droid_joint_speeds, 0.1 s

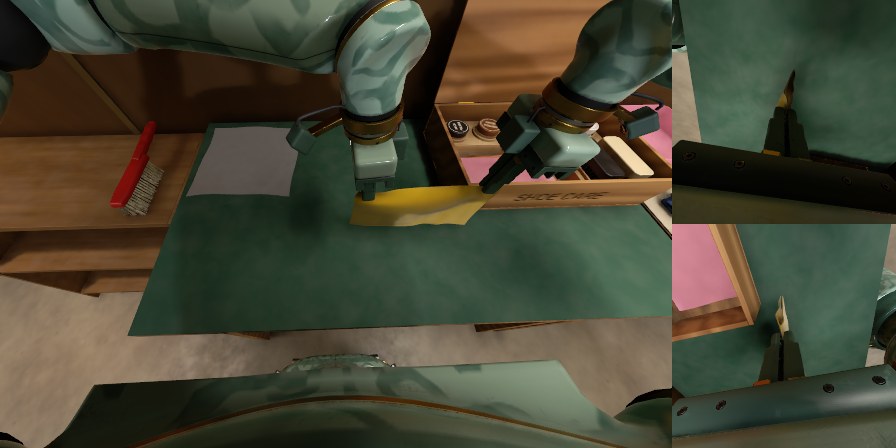R joints 113 68 -87 125 -116 113 -69, 438 -272 907, -2 9 -100, -100 0 2, 2. L joints 124 5 -99 100 -99 88 -24, 435 -66 903, -1 -10 -99, 100 0 -1, 2. Torso joints 184. Base. Head -3 60. Camera 206 -2 1198, 50 -2 -87, -5 -100 0

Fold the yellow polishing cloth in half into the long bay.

[-0.01, 0.00, -0.01, -0.04, 0.00, -0.02, -0.03, 1.00, -0.01, -0.03, -0.01, -0.05, 0.01, 0.01, -0.03, 1.00, 0.000, -0.001, -0.205, 0.02, 0.00, 0.00]
